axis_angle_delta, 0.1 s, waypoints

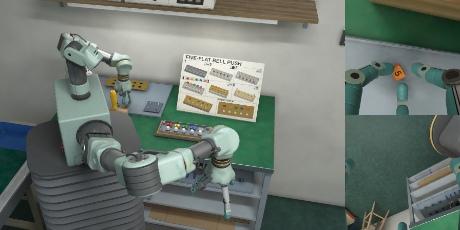R 383 -437 277, 0 0 -100, 0 100 0, 142, tips 0 -82 147, 71 41 147, -71 41 147. L 248 507 35, -9 -2 -100, -98 -18 9, 31, tips 0 23 147, 20 -12 146, -20 -12 147. Base. Camera -16 -1226 1254, 24 76 -60, 95 -30 0

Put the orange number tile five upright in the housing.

right position: 0.0 -0.1 0.0; rotation: 0.16 -0.99 -0.01 0.1
left position: 0.1 0.1 -0.4; rotation: -0.20 -0.91 -0.36 0.2; gripper: 2.0; thumb: 0.0 -0.8 0.0; index: -0.6 0.4 0.0; middle: 0.7 0.4 0.0
base: 0.0 0.0 -0.1
